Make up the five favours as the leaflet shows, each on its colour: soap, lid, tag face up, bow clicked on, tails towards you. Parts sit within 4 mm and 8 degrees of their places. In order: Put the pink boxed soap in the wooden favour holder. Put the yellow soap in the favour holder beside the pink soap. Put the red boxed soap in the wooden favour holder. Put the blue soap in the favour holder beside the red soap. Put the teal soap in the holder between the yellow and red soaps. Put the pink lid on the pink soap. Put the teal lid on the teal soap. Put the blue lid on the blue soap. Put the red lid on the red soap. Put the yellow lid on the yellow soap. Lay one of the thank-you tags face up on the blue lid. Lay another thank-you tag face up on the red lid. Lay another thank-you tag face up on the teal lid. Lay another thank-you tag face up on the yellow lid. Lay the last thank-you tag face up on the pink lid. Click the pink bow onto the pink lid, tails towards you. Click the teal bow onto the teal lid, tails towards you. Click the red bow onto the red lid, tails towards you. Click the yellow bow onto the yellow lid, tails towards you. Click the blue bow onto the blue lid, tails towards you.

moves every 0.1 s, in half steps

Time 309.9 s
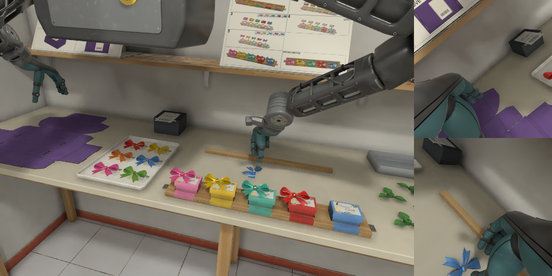C525 R548600439500600500500500600033t515523624i524572625m506571625r490540566e599497361 L364568474500600500464500407096t515512623i521394624m504394625r487393622e378516367

R498506497500538500500
R499506498500538500500t500499500
R499506498500538500500m500501500
R500504500502538499500i500500499e484536494
R499504498502538499500
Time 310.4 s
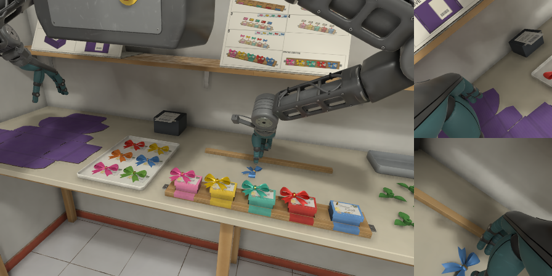C525 R548601439500600500535500594035t515522624i524572625m506572626r490540566e596504361 L364568474500600500464500407096t515512623i521394624m504394625r487393622e378516367

R498506497500538500500
R500506500500538500500
R500506500500538500500
R499506498500538500500
R499506498500538500500
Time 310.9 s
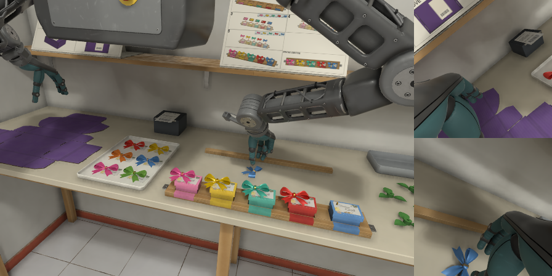C525 R548603438499600500566500575035t515522624i524572625m506572626r490540566e592514361 L364568474500600500463500407096t515512623i521394624m504394625r487393622e378516367

R499504498499538498500
R499504498499538498500
R500504500500538500500e476534511
R500506500500538500500
R500506500500538500500
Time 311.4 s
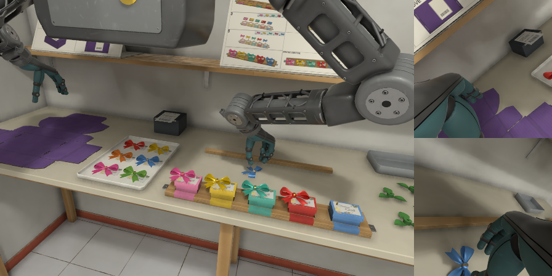C525 R548604438500600500588500548035t515522624i524572625m506572626r490540566e585524362 L364568474500600500464500407096t515512623i521394624m504394625r487393622e378516367

R497506499500538500500
R499506498500538500500
R499506498500538500500
R499504498500538500500
R499504498500538500500e473530513
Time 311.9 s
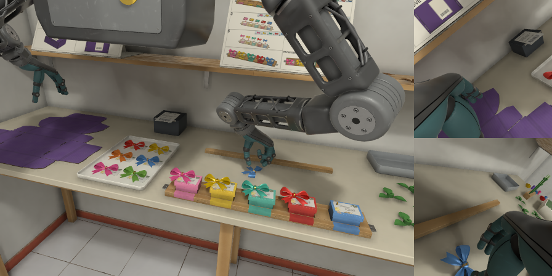C525 R547606437499600500599501514035t515522624i524572625m506572626r490540566e577532364 L364568474500600500464500407096t515512623i521394624m504394625r487393622e378516367

R499506498500538500500
R500506500499538498500
R499506498500538500500
R499504498500538500500
R502504499500538500500
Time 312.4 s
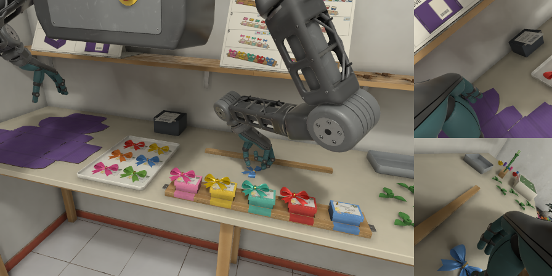C525 R547607437500600500598501478035t515522624i524572625m506572626r490540566e569540366 L364568474500600500463500407096t515512623i521394624m504394625r487393622e378516367

R500506500500538500500e470520512
R498506501500536500500
R498504501500530500500
R497502502500526500500e421534479
R499502498500516500500e414532469
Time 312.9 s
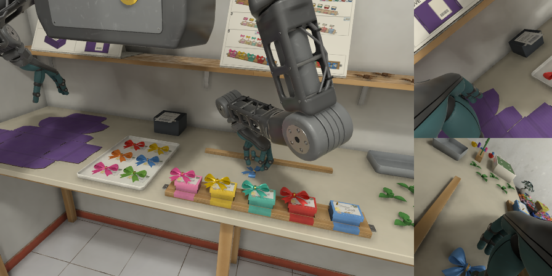C525 R547608437499600500587501451035t515522624i524572625m506572626r490540566e558546366 L365568474500600500464500407096t515512623i521394624m504394625r487393622e378516367

R497504492
R506500498501500497500
hold
hold
R500504507500502500500
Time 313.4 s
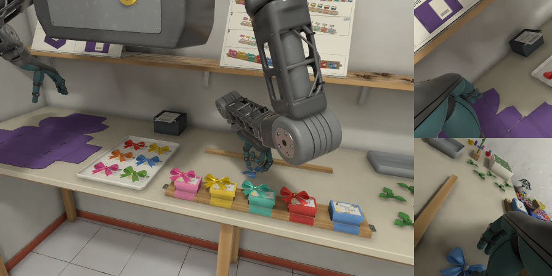C525 R547608437500600500587500451035t515522624i524572625m506572626r490540566e552548364 L364568474500600500464500407096t515512623i521394624m504394625r487393622e378516367

R506508517500506500500
R507518519
R505528511500502500500
R502528503
R500520500
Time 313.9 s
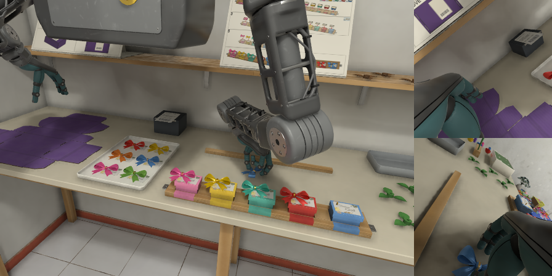C525 R549614440500600500585500448035t515522624i524572625m506572626r490540566e550549367 L364568474500600500463500407096t515512623i521394624m504394625r487393622e378516367

R500510500
hold
hold
Rt500504501i500496501m500495500
Rm500494500
Rt500504500i500496500
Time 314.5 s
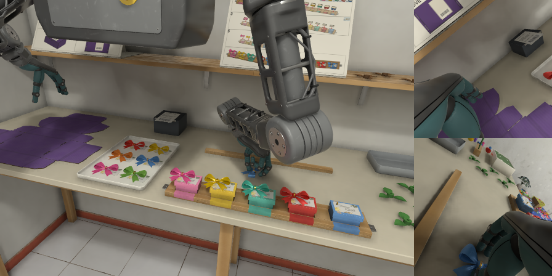C525 R549615440500600500585500448030t515524625i524570626m506569626r490540566e550549367 L364568474500600500464500407096t515512623i521394624m504394625r487393622e378516367

Rt500505500i500493500m500494500
Rt500506500i500493500m500494500
Ri500494500m500494500
Rt500505500i500493500m500494500
Rt500505500i500493500m500494500
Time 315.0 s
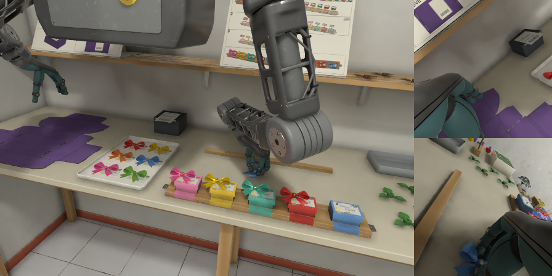C525 R549615440500600500585500448013t515531625i524560626m506559626r490540566e550549367 L364568474500600500463500407096t515512623i521394624m504394625r487393622e378516367

Rt500506500i500493500m500494500
Rt500506499i500499499m500499499
Ri499496498m500497498
Rt501512496i499493497m500495497r500500498
R500502500t501517494i498489496m500491496r500500497
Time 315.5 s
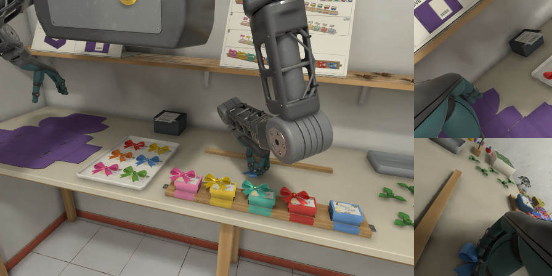C525 R549615440500600500585500448009t515534625i524558626m506557626r490541565e550549367 L364568474500600500463500407096t515512623i521394624m504394625r487393622e378516367

Rt502518493i498488496m499490495
Rr500500497
Rm499491496r500500497
Rt502518494
Ri498490497r500500497
hold
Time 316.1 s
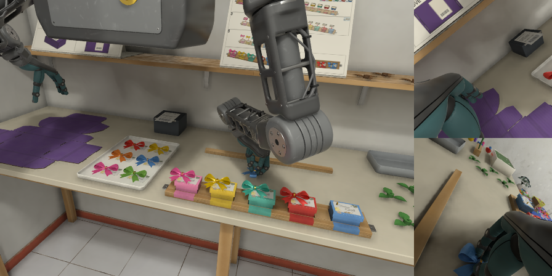C525 R549615440500600500585500448008t515534624i524557626m507556625r490541560e550549367 L364568474500600500463500407096t515512623i521394624m504394625r487393622e378516367

hold
Rr500501498
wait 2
Rr500501498
hold
R501492497501492497500
R501482494503480493500
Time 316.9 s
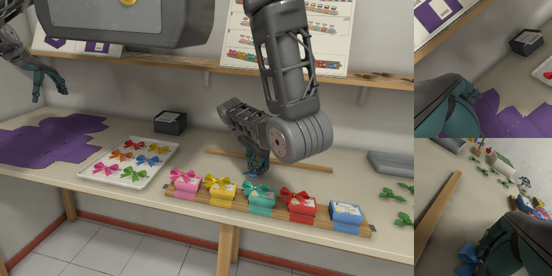C525 R549615440500600500586500449008t515534624i524556626m507556625r490542556e550549367 L364568474500600500463500407096t515512623i521394624m504394625r487393622e378516367

R504476491504474491500
R507476489504472491500
R512476485504472491500
R517476478504470491500
R522476472501468490500e555460467
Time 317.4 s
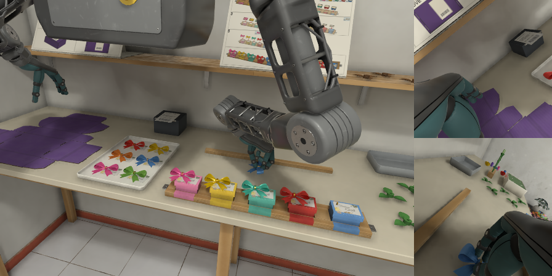C525 R551608437508600505595494471007t515534624i524556626m507556625r490542556e560543360 L364568474500600500463500407096t515512623i521394624m504394625r487393622e378516367

R524478471499468491500
R527476468499466491500
R527476464500466493500
R529476460500466493500
R532476461497464492500t504519494m499492497r500501500
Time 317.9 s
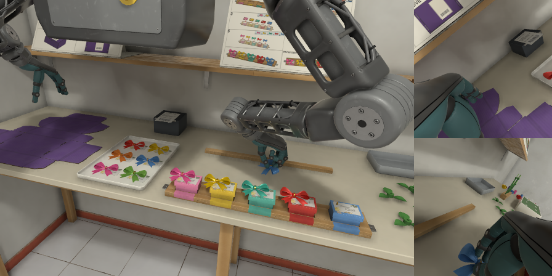C525 R559601427514599509599486505007t515534624i524556626m507556625r490542556e575528350 L364568474500600500463500407096t515512623i521394624m504394625r487393622e378516367

R533476462496464493500
R532476461496464493500
R532476461496464493500
R532478461494464494500
R535480461495464496500
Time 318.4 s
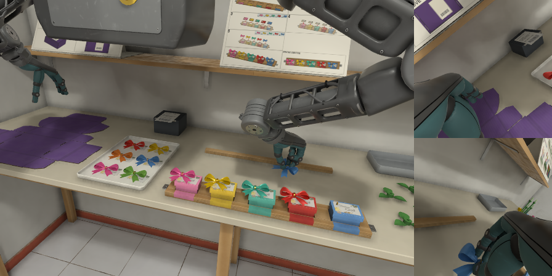C525 R567595417517598510591481538008t516534625i524556626m506556626r490543556e591504348 L364568474500600500463500407096t515512623i521394624m504394625r487393622e378516367

R535480461495464496500
R534484460493464497500
R534490460492464498500
R535496459492464498500
R537500458492464498500
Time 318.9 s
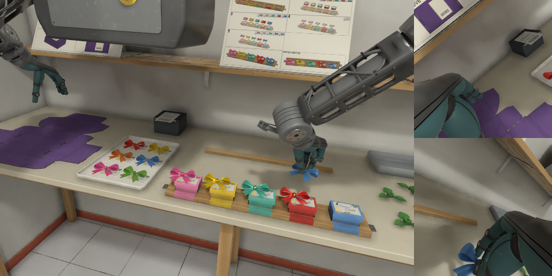C525 R577591406516598510572482567008t516534625i524556626m506556626r490543556e601479356 L364568474500600500463500407096t515512623i521394624m504394625r487393622e378516367

R535504459491466501500
R535504461492468503500
R533506462492468503500
R531508464492468503500
R529510467493470504500
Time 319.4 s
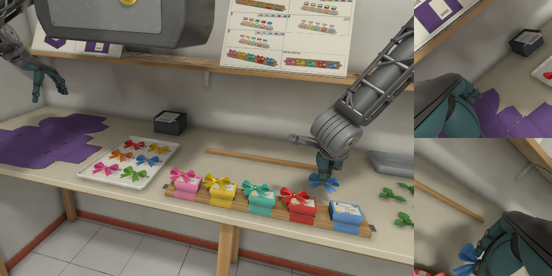C525 R585593396512599507548488587008t516534625i524556626m506556626r490543556e603466365 L364568474500600500463500407096t515512623i521394624m504394625r487393622e378516367

R525512472493472504500
R523512476492472505500
R519512478493474507500
R512508485496484505500
hold
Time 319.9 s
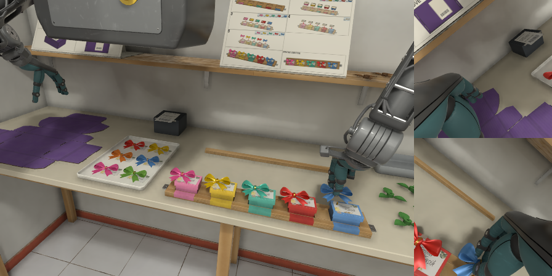C525 R591596389506600504528495596008t516534625i524556626m506556626r490543556e604462368 L364568474500600500463500407096t515512623i521394624m504394625r487393622e378516367

R500500500
hold
hold
R503504498499498503500
R507508493496494505500
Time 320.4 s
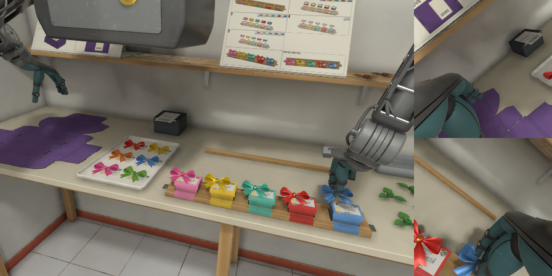C525 R591596389504600503526496596008t516534625i524556626m506556626r490543556e604462368 L364568474500600500463500407096t515512623i521394624m504394625r487393622e378516367

R511510491495494508500
R511510491495498508500
R506506494496500505500
hold
hold
hold
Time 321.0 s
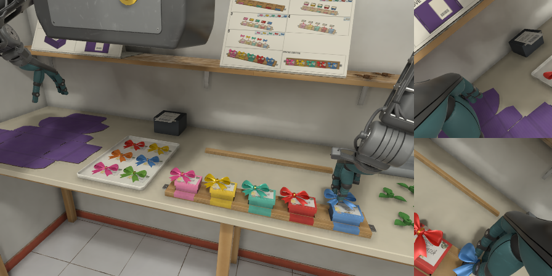C525 R593598387500600500525500597008t516534625i524556626m506556626r490543556e604462368 L364568474500600500464500407096t515512623i521394624m504394625r487393622e378516367

R499506503496504500500
R500512504494506502500
R500514504
R501512502498502501500
R498512501
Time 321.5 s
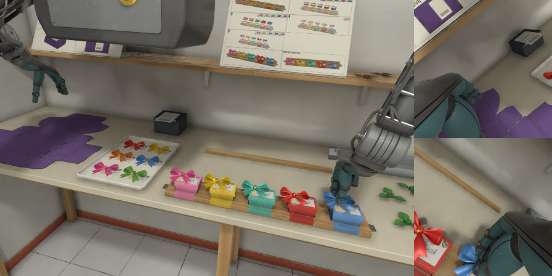C525 R593601388499600497527503596008t516534625i524556626m506556626r490543556e604464367 L364568474500600500463500407096t515512623i521394624m504394625r487393622e378516367

R498510501
R500506500
Rt502519493m499493496
hold
hold
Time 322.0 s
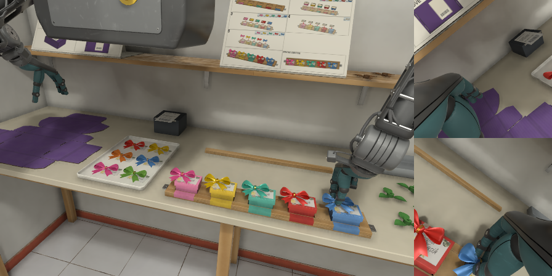C525 R592602388499600497528503596008t515534625i524556626m506556625r490543556e604465366 L364568474500600500463500407096t515512623i521394624m504394625r487393622e378516367

R499504498
R500508500
R500510500
R500510500
R500512500
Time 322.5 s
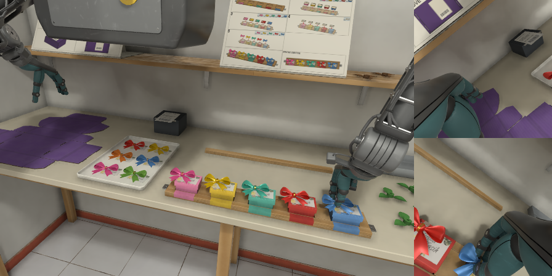C525 R592603388499600497528503596007t515534624i524556626m506556625r490543556e603467365 L364568474500600500463500407096t515512623i521394624m504394625r487393622e378516367

R500512500
R500512500
R499514498
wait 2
R499510498
R499506498
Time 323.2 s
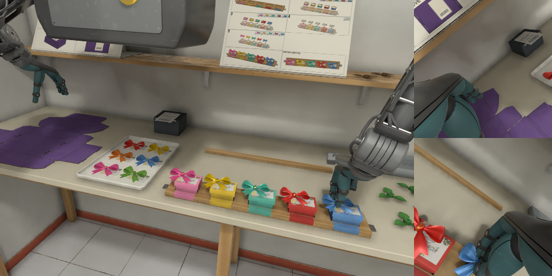C525 R593603388499600497528503596007t515534624i524556626m506556625r490543556e603467365 L365568474500600500464500407096t515512623i521394624m504394625r487393622e378516367

R499500498
R499496498
R499494498
R500492500t502518494i498490496m500491496
hold
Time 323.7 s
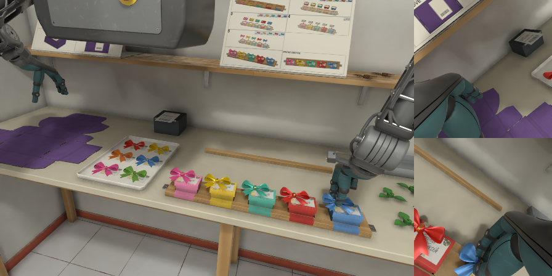C525 R592602388499600497528503596007t515534624i524556626m506556625r490543556e604465366 L364568474500600500463500407096t515512623i521394624m504394625r487393622e378516367

hold
hold
R500506500
R500510500
R498512501
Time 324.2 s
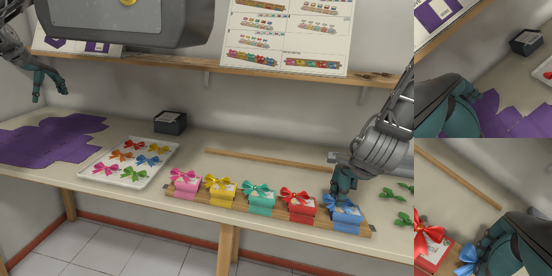C525 R593603388499600497528503596007t515533624i524555626m507556625r490543556e603466365 L364568474500600500463500407096t515512623i521394624m504394625r487393622e378516367

R500510500
R500512500
R499514498
R499514498
R499516498
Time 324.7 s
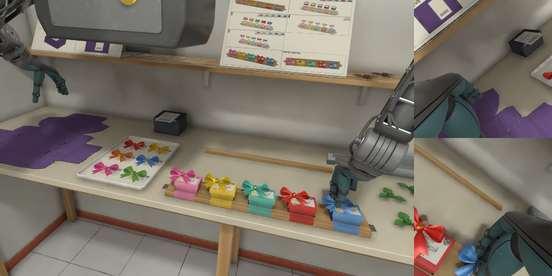C525 R593604388499600497528503596007t515533624i524555625m507555625r490543556e603467364 L365568474500600500463500407096t515512623i521394624m504394625r487393622e378516367

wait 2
R499512498
R499506498
R499500498
R499494498
R499492498
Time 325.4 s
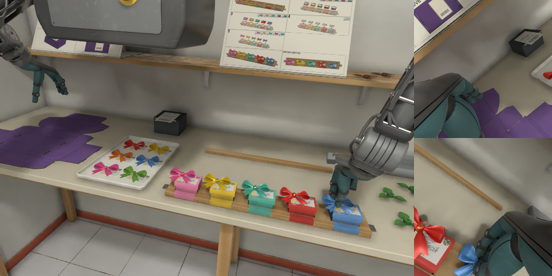C525 R593603388499600497528503596007t515533624i524555626m507555625r490543556e603466365 L364568474500600500464500407096t515512623i521394624m504394625r487393622e378516367

R500492500
hold
hold
hold
R500506500
R500510500t501514496i498493498m499494498
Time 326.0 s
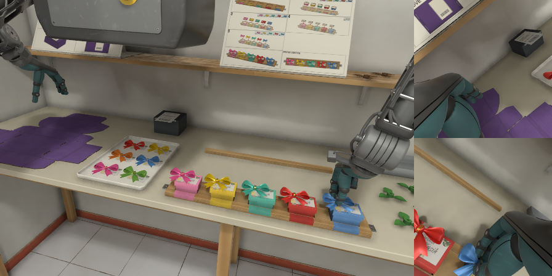C525 R593602388499600497528503596007t515533624i524555626m507555625r490543556e603466365 L364568474500600500463500407096t515512623i521394624m504394625r487393622e378516367

R498508501t500505499i499498499m500498499
Rt500499500i500501500m500501500
Rt500497500i500503500m500503500
Rt500495500i500505500m500505500
Rt500487499i501516499m500515499r500498504
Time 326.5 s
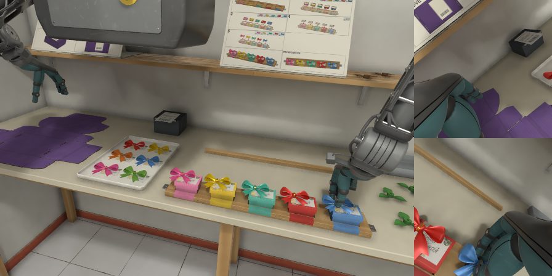C525 R592603388499600497528503596011t515531624i524558626m507558625r490543556e603466365 L364568474500600500463500407096t515512623i521394624m504394625r487393622e378516367

Rt501486500i500513500m500512500r500499505
Rt501487500i500509500r500499505
Rt500499500i499501500m499502500r500499506
Rt500504500r500499505
Rt500506500r500499504
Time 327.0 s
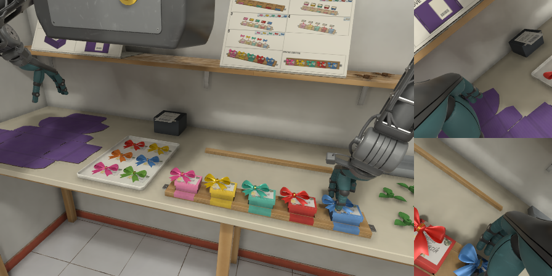C525 R592603388499600497528503596036t515520624i524570626m506570625r490541564e603467364 L364568474500600500463500407096t515512623i521394624m504394625r487393622e378516367

hold
R500498500
R500482500r500500501
R502466506t500494500i500507500m500507500
R508458528t500481500i500519500m500519500
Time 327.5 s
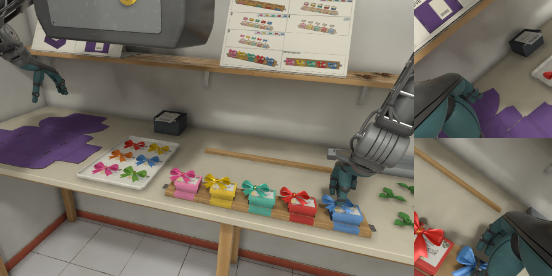C525 R592600388499600497528503596034t515522624i524571625m506571625r490541566e604463367 L364568474500600500463500407096t515512623i521394624m504394625r487393622e378516367

R514458552t500470500i500530500m500529500
R519462575t500472499i500526499m500529500e497458533
R523468585t500481498e497466528
R521474579i500508498e497474521
R517478565i500504499
